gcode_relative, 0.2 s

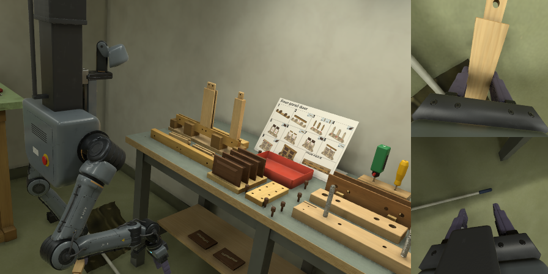R 251 -362 408, 27 -22 -94, -15 -97 18, 58. L 192 236 79, 0 0 -100, -75 66 0, 46. Base. Camera -566 -1238 1452, 70 63 -34, 69 -71 12

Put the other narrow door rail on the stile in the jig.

T1 G91 G1 X0.5 Y0.1 Z18.9
T2 G91 G1 X0.7 Y0.5 Z19.4 A0.0 B0.0 C0.0 S35.7
